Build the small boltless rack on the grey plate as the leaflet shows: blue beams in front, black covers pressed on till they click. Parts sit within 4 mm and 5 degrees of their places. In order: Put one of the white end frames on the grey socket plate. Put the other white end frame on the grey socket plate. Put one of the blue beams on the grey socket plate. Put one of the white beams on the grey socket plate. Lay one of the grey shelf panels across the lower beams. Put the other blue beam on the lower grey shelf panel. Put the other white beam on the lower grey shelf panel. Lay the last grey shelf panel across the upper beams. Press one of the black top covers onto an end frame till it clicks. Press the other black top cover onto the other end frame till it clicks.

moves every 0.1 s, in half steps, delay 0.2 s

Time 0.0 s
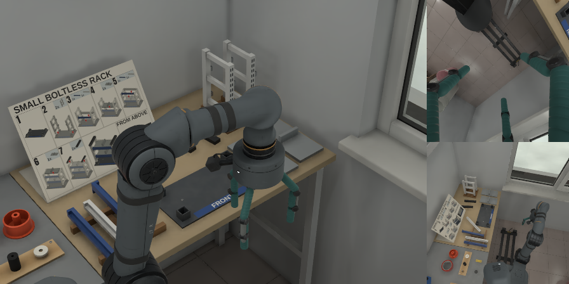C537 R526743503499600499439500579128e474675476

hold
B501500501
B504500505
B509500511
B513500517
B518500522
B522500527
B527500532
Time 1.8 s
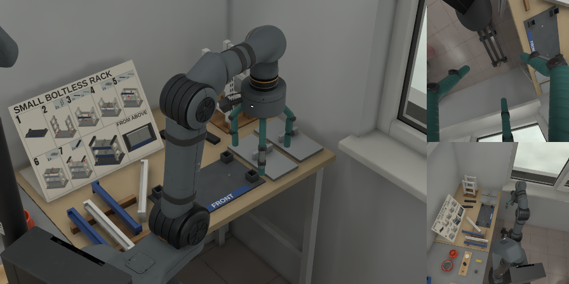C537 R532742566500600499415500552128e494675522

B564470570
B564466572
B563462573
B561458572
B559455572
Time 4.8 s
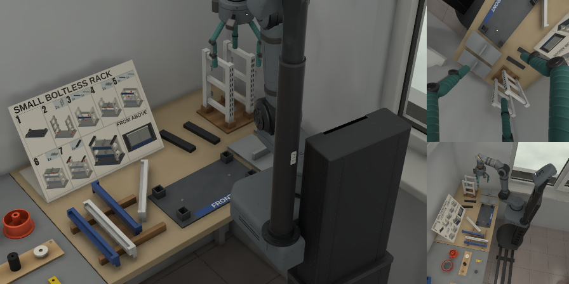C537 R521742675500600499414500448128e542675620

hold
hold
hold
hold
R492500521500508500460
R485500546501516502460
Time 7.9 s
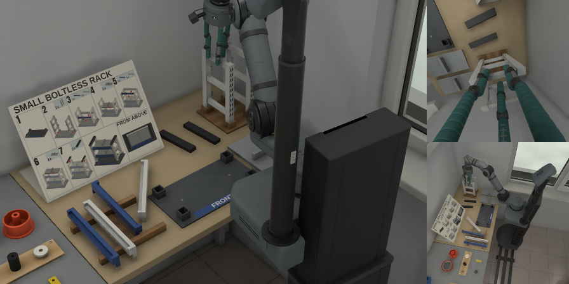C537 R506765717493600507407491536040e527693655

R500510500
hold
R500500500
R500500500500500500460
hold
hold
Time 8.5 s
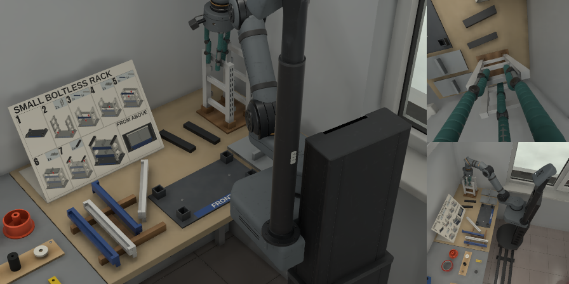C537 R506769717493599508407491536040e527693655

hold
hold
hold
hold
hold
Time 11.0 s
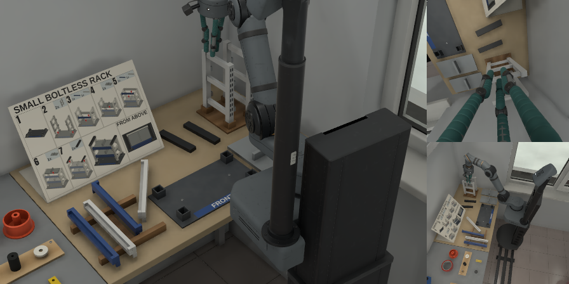C537 R503752708495600506407493536025e527688649

R504526513
R500518506
hold
hold
R500498500
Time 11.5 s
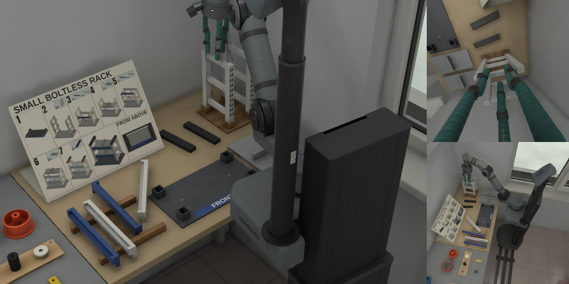C537 R506758716496600504407495535040e527695657

hold
hold
R502514506500502500500
R503528510
R502538508
R501540504
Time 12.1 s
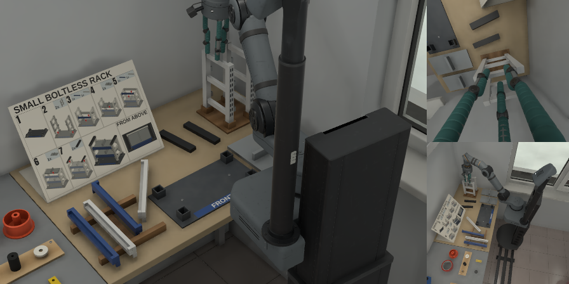C537 R506759716496600504407495536040e527695657

R500532500502500499500
R500522500
R500510500
hold
hold
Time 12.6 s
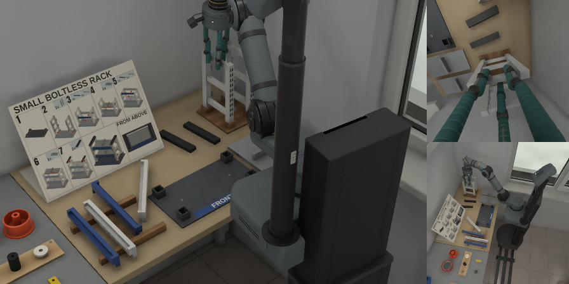C537 R506768717496600505407495536040e526695657

R500500500500500500460
hold
hold
hold
hold
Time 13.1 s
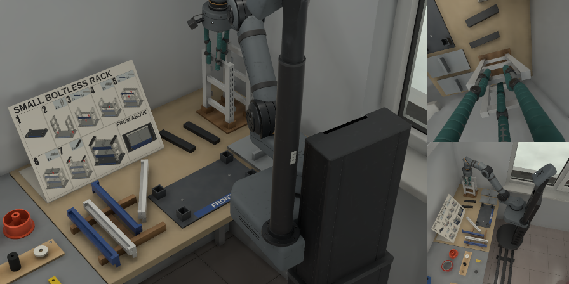C537 R506769717496600505407495536033e526695657

hold
hold
hold
hold
hold
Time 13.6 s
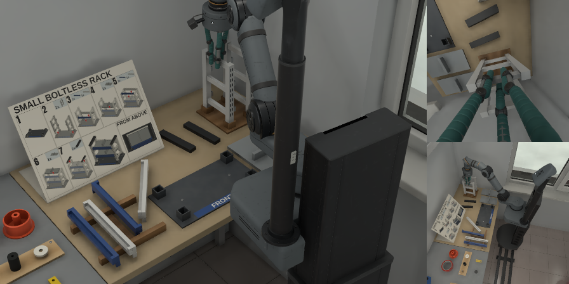C537 R506769717496600505407495536020e526695657

R500478500
R499456498
R499442496
R498442492
R494454481
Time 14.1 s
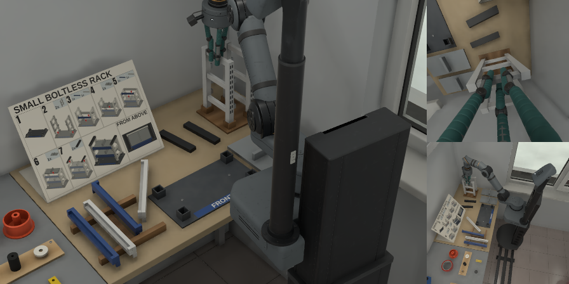C537 R506764717496600504407495536020e526695657

R489472464
R478486436
R471492411
R466496395
R467498393
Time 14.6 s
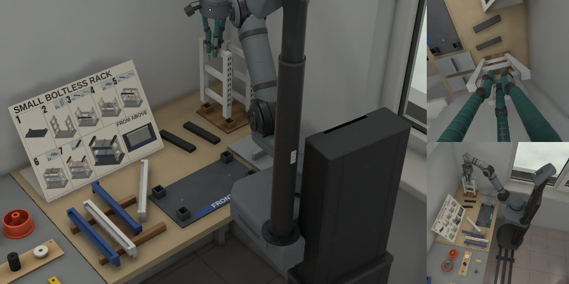C537 R503755709496600505407494536020e526689650

R467500393
R467498393
R467498391
R467498393
R467498393
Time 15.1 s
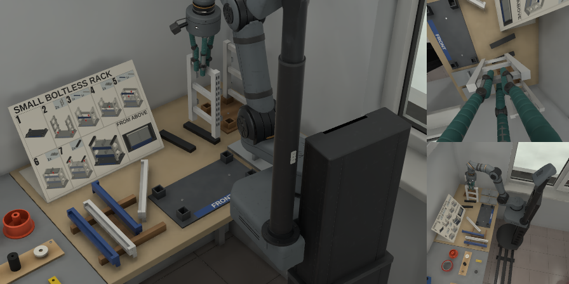C537 R494755681496600506407494536020e524678623

R465498393
R465498393
R465498393
R465496393
R465496393
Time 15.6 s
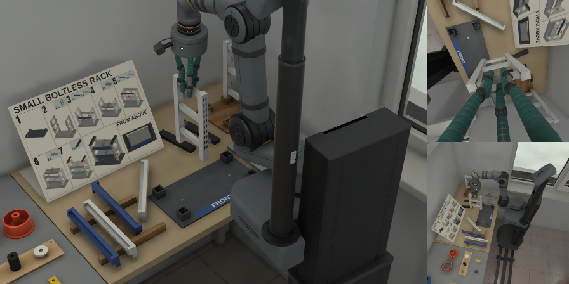C537 R485755652496600506407494536020e524674601

R465498393
R468498395e503500443
R470498402
R471498411
R478502434
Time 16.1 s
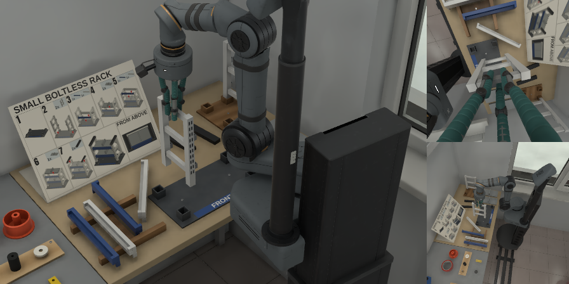C537 R476755624497600506407495536020e526674584

R487510458
R494518479
R498520492
R499512498
hold
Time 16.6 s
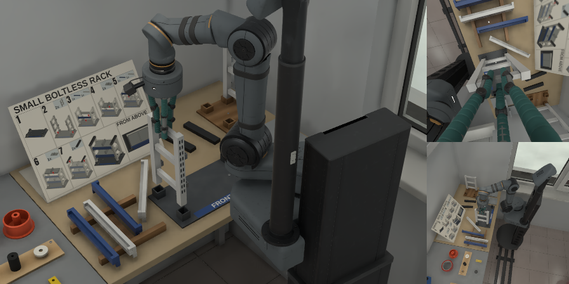C537 R471757608496600506407495536020e526674577

R502498501
hold
hold
R500498500
hold
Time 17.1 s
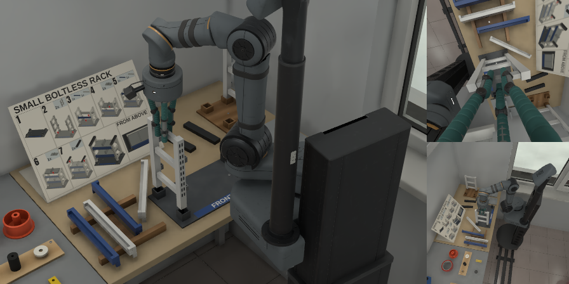C537 R471759607497600505407495536020e526674577

hold
R506506498
R510516497501500502500
R508514498
R504508499
R501508502
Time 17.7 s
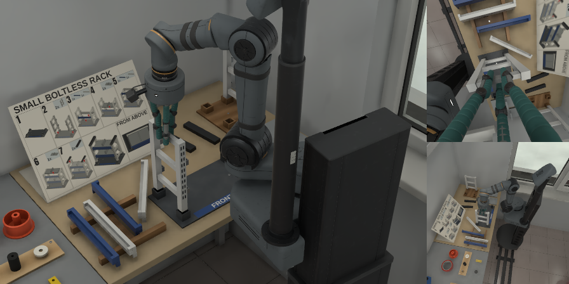C537 R472762607495600505407494536020e527674577

R500510500
R500514500
R502518499
R500520500
R500520500
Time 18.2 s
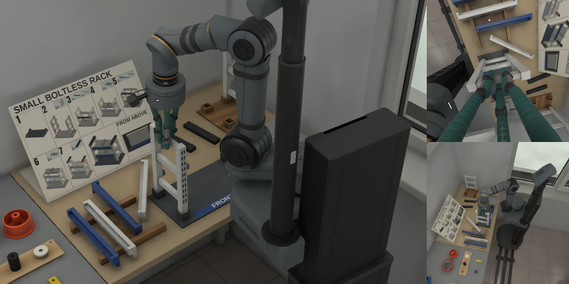C537 R472765607496600505407494536020e526674577

R500518500
R502514499
hold
hold
hold
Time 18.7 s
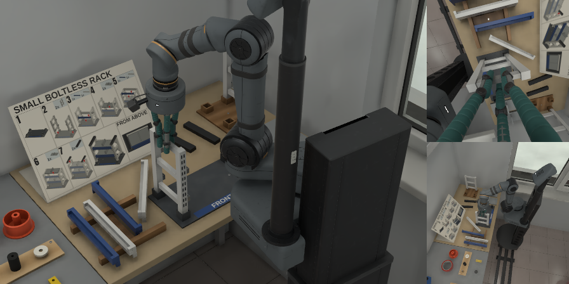C537 R472769608496600506407494536019e524674578

R498498501
hold
hold
hold
R500500500500500500514
hold
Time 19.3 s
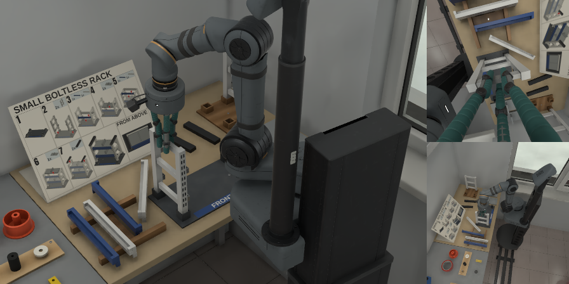C537 R472769608496600506407494536019e524674578

hold
hold
R500500500500500500506
R501490498
R505474496
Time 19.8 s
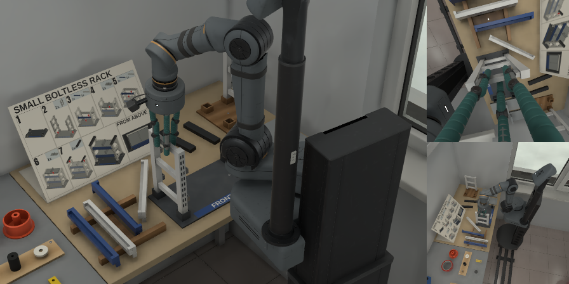C537 R471769608496600506407494536035e524674578

R506454498
R506444505500498500500
R508450519499496498500
R514466533499494498500
R523482556501490498500
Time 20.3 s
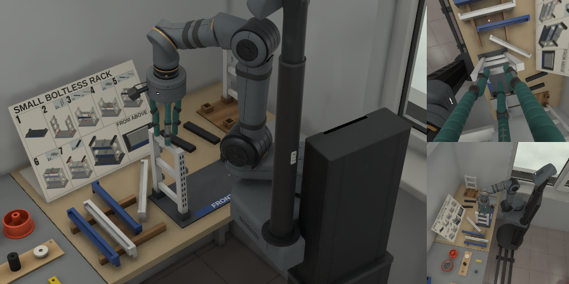C537 R473758608495600506407494535039e528674577

R532492576503484497500
R538498591503478497500
R542502596505476496500
R543502598506476498500
R543500598506476498500
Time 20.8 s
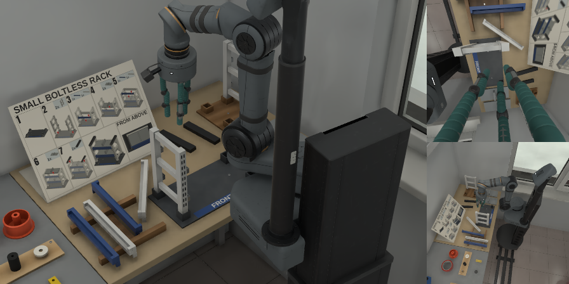C537 R480755627496600507402495521039e529674584

R543498598506476498500
R541498598508476498500
R541500598508476498500
R542500596506476498500
R542500596506476498500
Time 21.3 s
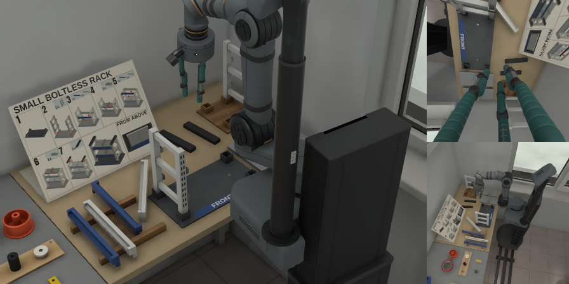C537 R492755653496599511400496498039e530674597

R543500598508476498500
R541498598508474500500
R540498597506474500500
R543500598506476500500
R543500598506476500500
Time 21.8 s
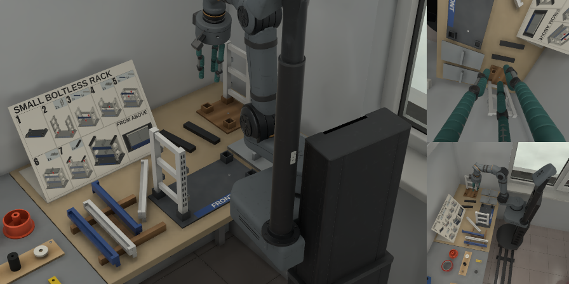C537 R503755680494599514403498475039e532675614

R540498597507476502500
R540498597507476502500
R541498598507476502500
R541500598507476502500
R540500597507478502500
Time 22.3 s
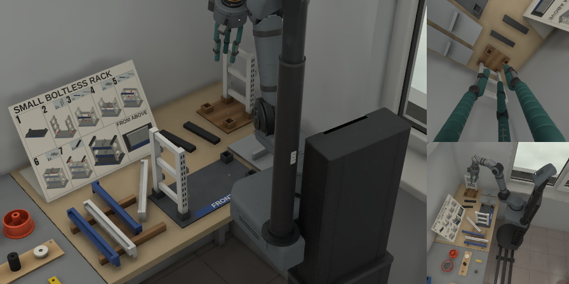C537 R514755706490598516412498453039e537679635

R538498591507480502500
R531500574504484501500
R523504556504492501500
R513510536
R506514519502498501500
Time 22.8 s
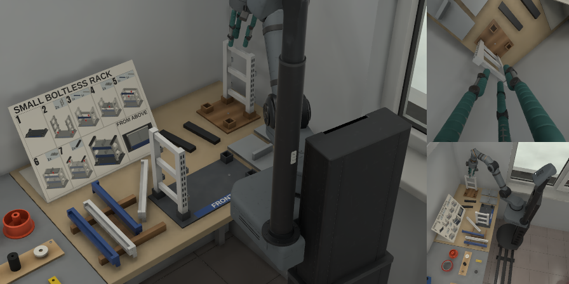C537 R524755729486598517421499438039e544689657

R502512508
hold
hold
hold
hold
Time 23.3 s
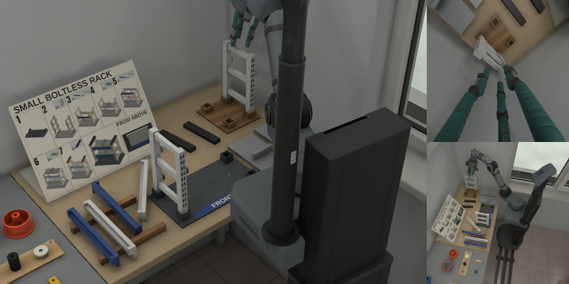C537 R525758733485597518422500437039e546693661

R500516500
R502532499499500498500
R502542501
R501542502
R500534500
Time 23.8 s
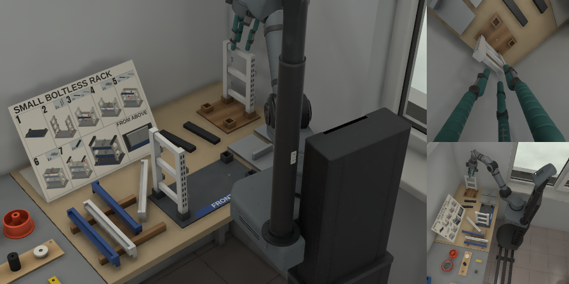C537 R525762733486597518422500437039e545692661

R499524498
hold
R500502500
hold
R500500500500500500461
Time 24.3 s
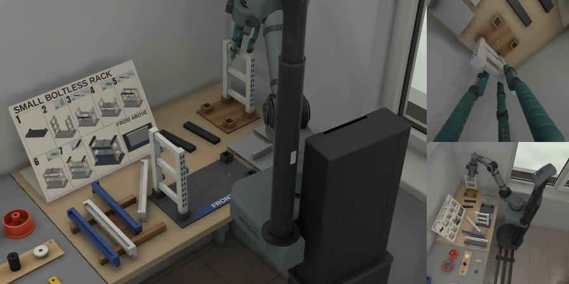C537 R525769733486597518422500437039e545692661

hold
R500500500
hold
hold
hold
hold
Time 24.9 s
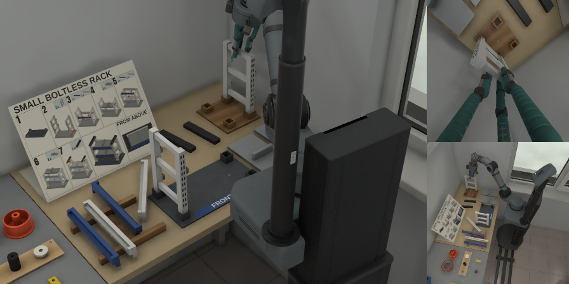C537 R525769733486597518422500437021e545692661

hold
hold
hold
R500480500
R500458500
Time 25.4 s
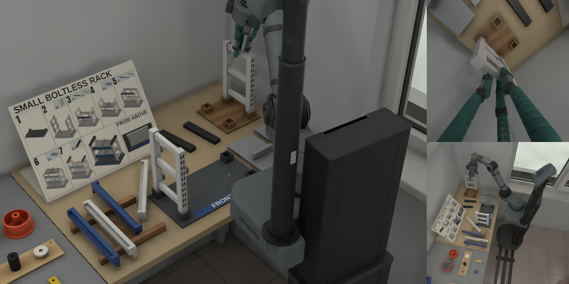C537 R525769733485597518422500437020e545692661

R500438500500502500500
R501432496502508499500
R499438490502520501500
R499448482502530501500
R498460473500534500500
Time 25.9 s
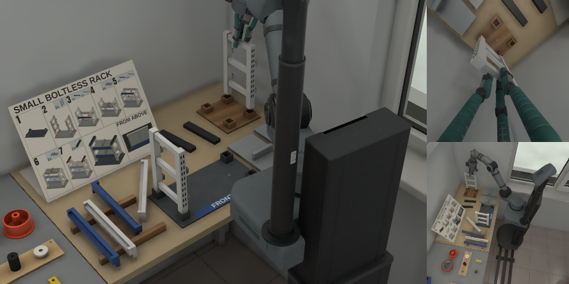C537 R526758732487598518420500439020e545693661

R499472471500536500500
R499484469500538500500
R500490465500538500500
R498492461500538500500
R499494463500538500500
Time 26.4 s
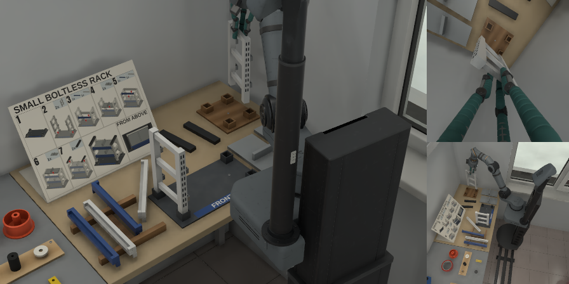C537 R525749726493597522405501468020e542686652

R499498463500538500500
R499498463500536500500
R499498463500536500500
R501496462500538500500
R499498463500538500500
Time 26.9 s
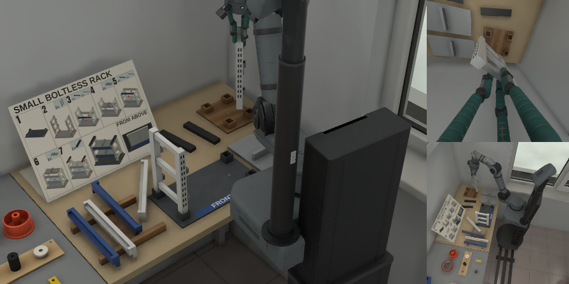C537 R525748716501597524400501503020e537681641

R499498463498538501500
R499498463498538501500
R499498463500538500500
R498498461500536500500
R498496461500536500500
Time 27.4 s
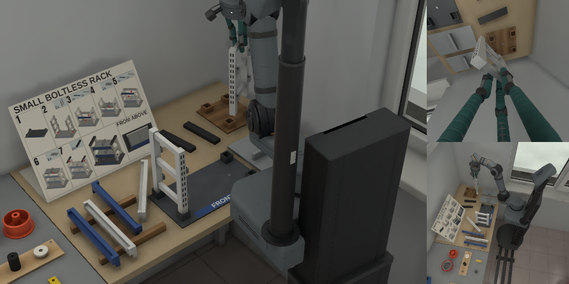C537 R525748706510597522407501538020e533679633

R499498463500538500500
R499498463501538502500
R499498463500538500500
R499498463500538500500
R497498463500536500500
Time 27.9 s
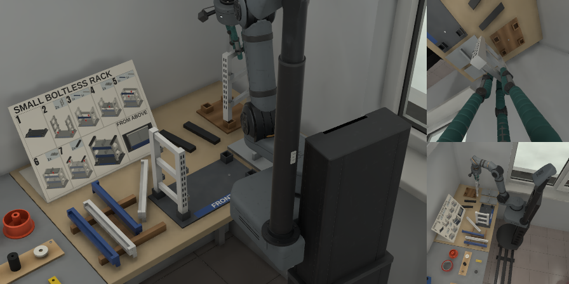C537 R524748696517597518426500568020e530678626

R497498463500536500500
R499498463500538500500
R498498461500538500500
R498498461500538500500
R499498463500538500500
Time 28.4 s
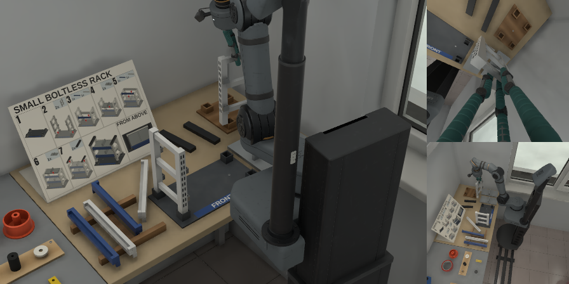C537 R524748686522597511455500589020e527677622

R497498463501536502500
R499498463500536500500
R498498461498538501500
R497498461498538501500
R497498463500538500500
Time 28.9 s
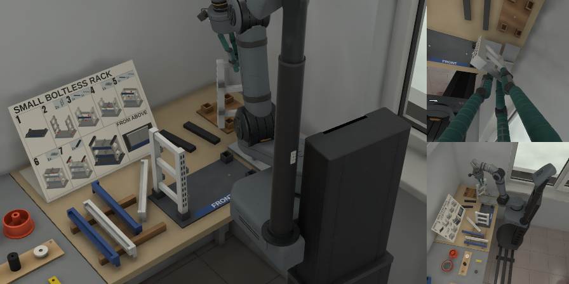C537 R524748676525597503489500599020e526676618

R497498461500538500500
R497498461500536500500
R497498461500536500500
R499498463500538500500
R499498463500538500500
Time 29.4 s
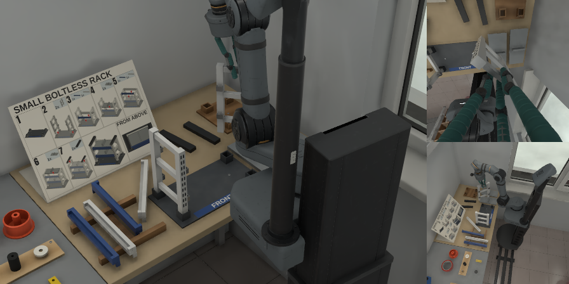C537 R523748666524597494524500597020e525676614

R497500463500538500500
R497502463500536500500
R497508463498536501500
R496514466498536501500
R498530471500534500500
